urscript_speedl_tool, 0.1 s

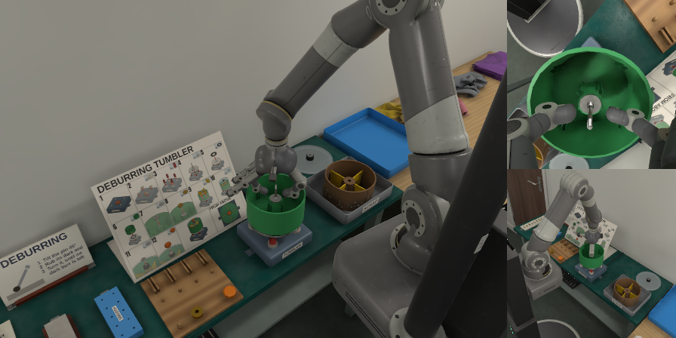R 57 824 881, 1 100 -1, -98 1 18, 41, tips 0 -33 158, 30 125 157, 0 31 161, -30 122 159. Base. Camera 1812, 0 64 77, 100 1 0

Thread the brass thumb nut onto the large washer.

speedl(in_tool([0.005, -0.004, -0.179, 0.00, 0.00, 0.00]), a=5)
rq_move(187)
set_thumb([0.000, 0.000, 0.000])
set_index([0.000, 0.000, 0.000])
set_middle([0.000, 0.000, 0.000])
set_ring([0.000, 0.000, 0.000])
set_base([0.000, 0.000, 0.00])
